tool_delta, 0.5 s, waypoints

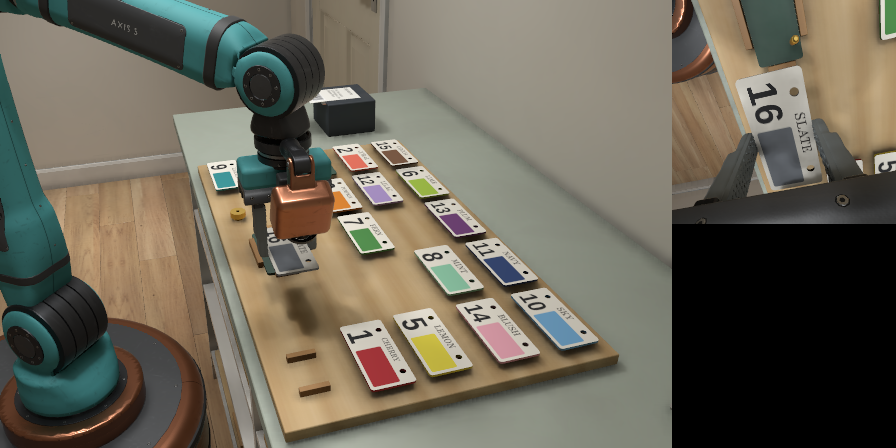R -67 460 772, 0 100 -1, 95 1 30, 54. Camera 565, 0 49 87, 100 0 0

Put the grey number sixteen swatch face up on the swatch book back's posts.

R620510501499501500490
